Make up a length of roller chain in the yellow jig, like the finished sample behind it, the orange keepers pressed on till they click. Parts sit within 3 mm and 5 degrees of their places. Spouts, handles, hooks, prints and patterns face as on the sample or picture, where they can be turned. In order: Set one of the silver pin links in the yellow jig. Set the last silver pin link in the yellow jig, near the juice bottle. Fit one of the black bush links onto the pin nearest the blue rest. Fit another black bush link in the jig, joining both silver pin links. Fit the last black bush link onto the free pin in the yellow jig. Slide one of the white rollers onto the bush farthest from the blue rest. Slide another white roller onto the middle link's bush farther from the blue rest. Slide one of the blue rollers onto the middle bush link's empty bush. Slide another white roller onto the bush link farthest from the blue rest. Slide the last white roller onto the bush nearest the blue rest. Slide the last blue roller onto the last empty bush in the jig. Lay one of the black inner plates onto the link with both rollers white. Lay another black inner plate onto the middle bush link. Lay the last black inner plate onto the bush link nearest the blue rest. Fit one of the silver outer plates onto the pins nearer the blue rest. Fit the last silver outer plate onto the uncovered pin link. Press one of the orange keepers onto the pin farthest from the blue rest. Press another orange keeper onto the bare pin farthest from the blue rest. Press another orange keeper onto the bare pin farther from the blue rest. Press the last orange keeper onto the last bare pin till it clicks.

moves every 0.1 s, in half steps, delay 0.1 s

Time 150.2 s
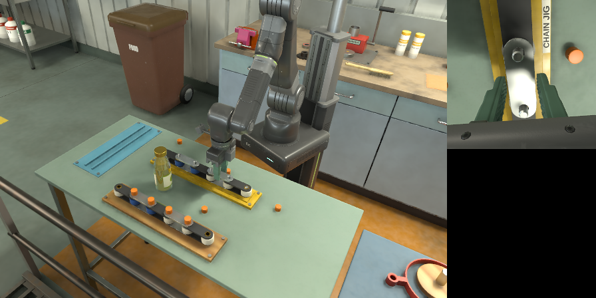C537 R506694468500600500552500585041e545560504

hold
R502496501
R502478501
R507458498
R536454482
R567460463
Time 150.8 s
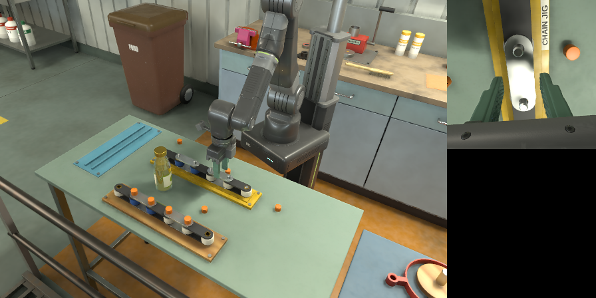C537 R507689468500600500552500585041e550557509

R587474452
R594486450
R597496450500502500500
R597502450
R595510448
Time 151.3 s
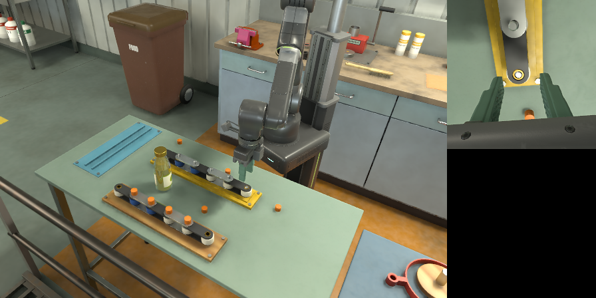C537 R532684454499600500553500585041e562556507

R591522450
R578546458
R562566466
R537566480
R515552493
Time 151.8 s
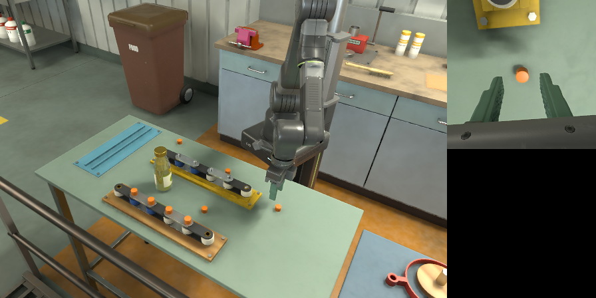C537 R552693443499600501553500585041e568561496

R502528501
hold
hold
hold
R500512500500500500493
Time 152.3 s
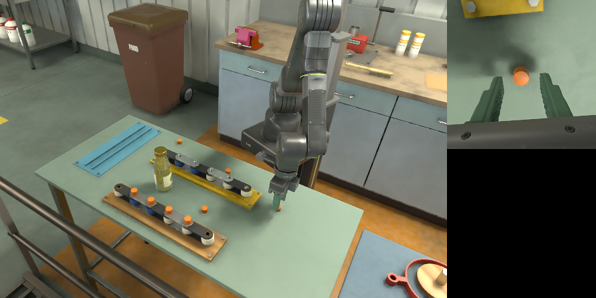C537 R554700442500600500553500585041e569564490

R500522500
R499524502
R500520503
R500512503
hold
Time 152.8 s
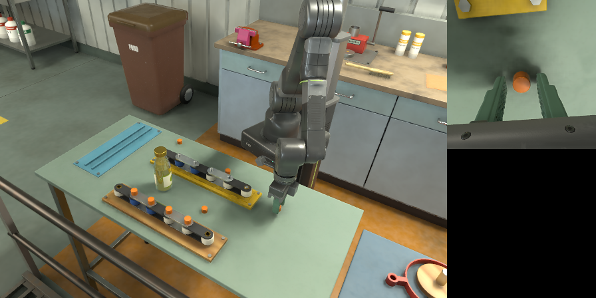C537 R554705442500600501553500585034e569567485

hold
R499500502498500499466
hold
hold
R500498503
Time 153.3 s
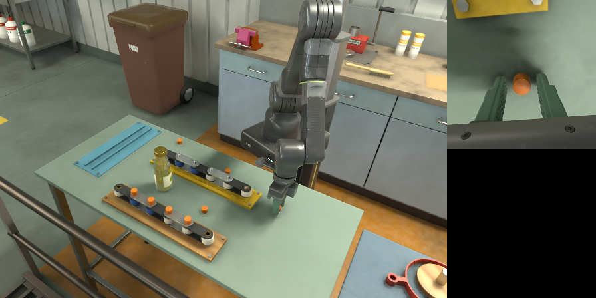C537 R554706442500600500553500585034e569567485

hold
hold
R499496502
R498480503
R496460505
R490438507500494500500
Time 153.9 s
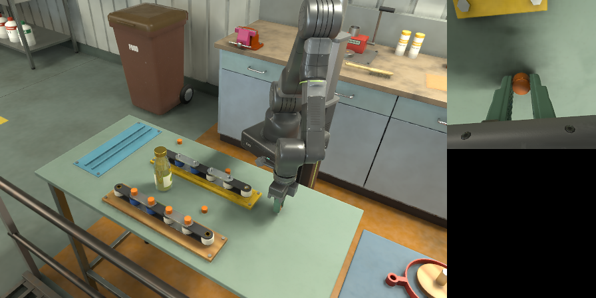C537 R554704442500600500553500585019e569566486

R478422513500490500500
R461420523500488500500
R443430533500488500500
R428452541500488500500
R417472546502488501500
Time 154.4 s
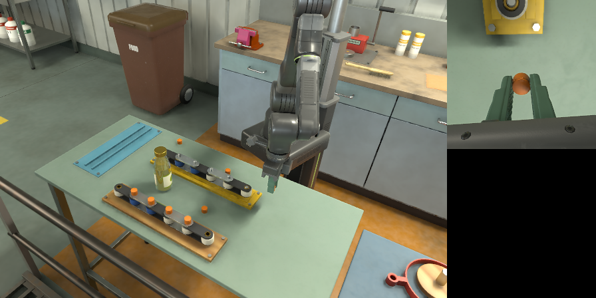C537 R543684448501600499544500590019e564556507

R413488548502486501500
R413500548500486500500
R414508549500488500500
R420514545500488503500
R441522533500492503500
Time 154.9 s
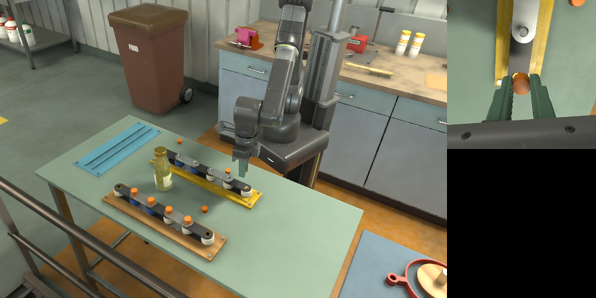C537 R522683459501600500534500594019e557555511

R466526519502494501500
R486516509
hold
hold
hold
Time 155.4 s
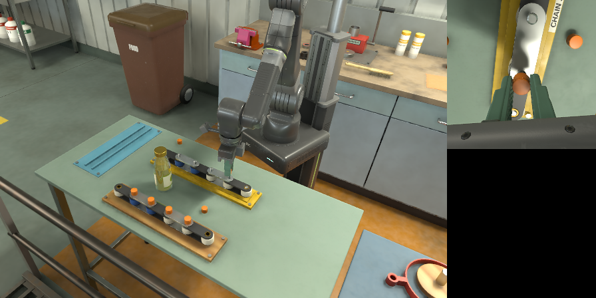C537 R513687464500600500529500596019e552557508

R503504500
R503510500
R503514500
R502516501
R500520503
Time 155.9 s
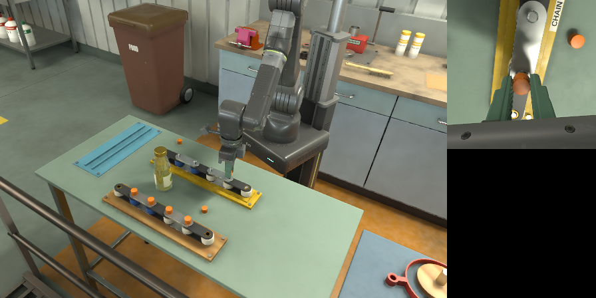C537 R513689464500600500530500596019e551558506

R500524503
R500524500
R500524503
R500526503500500500500
hold
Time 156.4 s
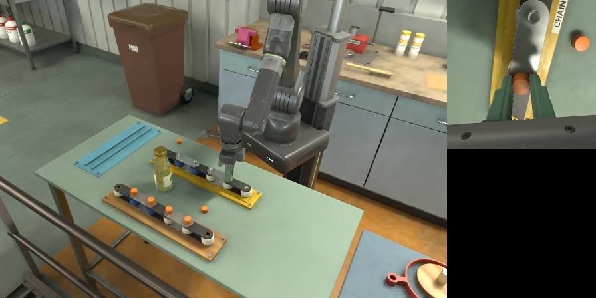C537 R513692464500600500529500596019e550559504

hold
R500516503
R500508503
R500502503
R502498501
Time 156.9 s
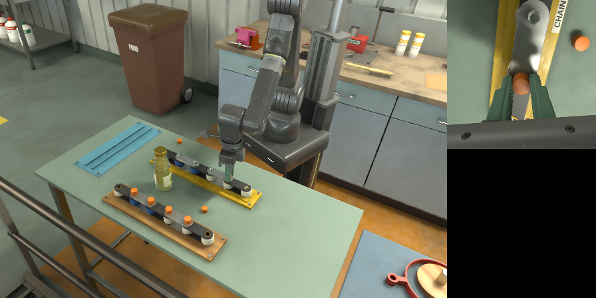C537 R513692464500600500529500596019e550559504

R502496501
hold
hold
R500496503500500500516
hold
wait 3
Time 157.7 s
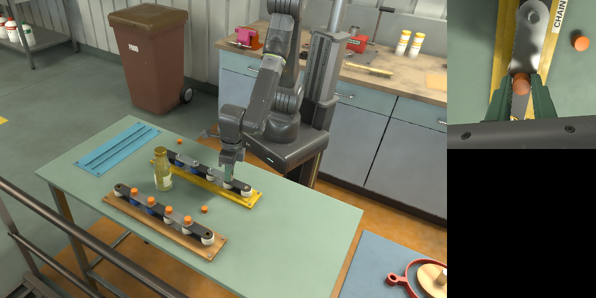C537 R513692464500600500529500596032e550559504

R500500500
R498490499
R496470495500498500500
R482460477500494500500
R458468446500486500500
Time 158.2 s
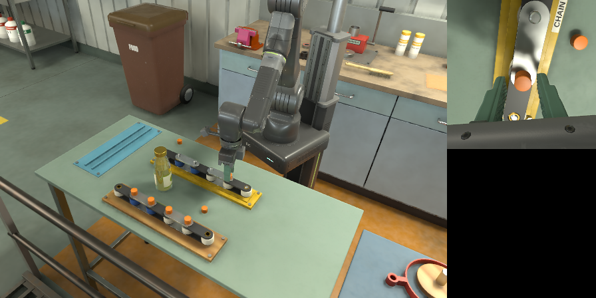C537 R513687463500600500528500596035e551557507

R439486425500482500500
R433504416500482500500
R439528425500480500500
R452556440500480500500
R468568462497484500500
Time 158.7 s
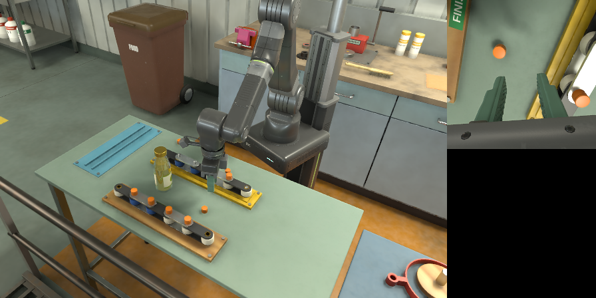C537 R498687444500600500513499599035e542565495

R486562482497488500500
R497540498
R502516501499498502500
hold
hold
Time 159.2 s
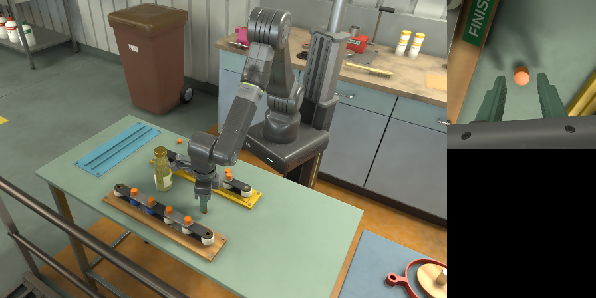C537 R494700439500600500504500600035e536573484

hold
R500512503
R500522503
R500526503
R500520503
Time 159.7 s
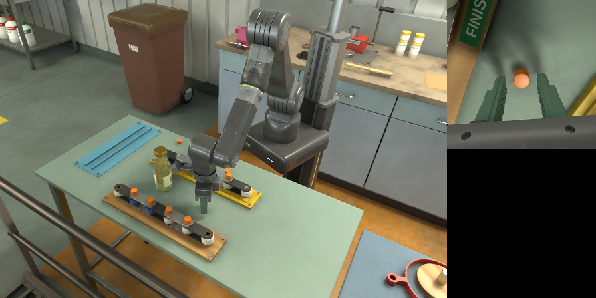C537 R494704439500600500504500600035e535575482

R500512503
hold
hold
hold
R500498500500500500465
hold
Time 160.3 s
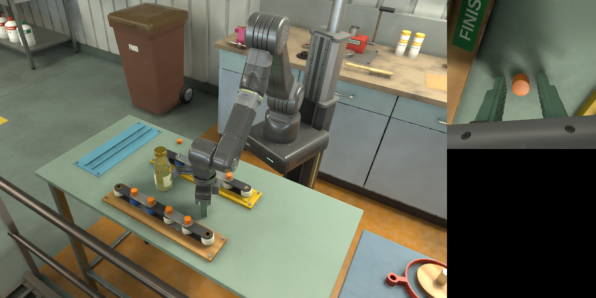C537 R494706439500600500504500600035e535576481

R500498503
hold
hold
hold
R502488501
R500472503500498500500
